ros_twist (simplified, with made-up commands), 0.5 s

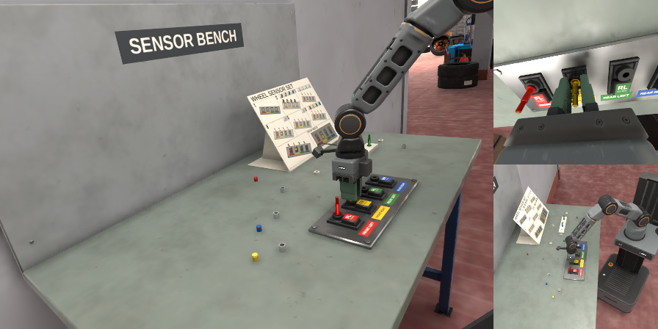R 454 -306 48, 0 0 -100, -90 -43 0, 18. Base. Camera 962 292 435, -34 -87 -34, -90 41 -13

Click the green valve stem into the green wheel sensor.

twist: {linear: {x: -0.054, y: -0.048, z: 0.122}, angular: {x: -0.01, y: 0.00, z: 0.00}}
gripper: {position: 0.027}
cmd_vel: {linear: {x: 0.000, y: 0.000}, angular: {z: 0.000}}
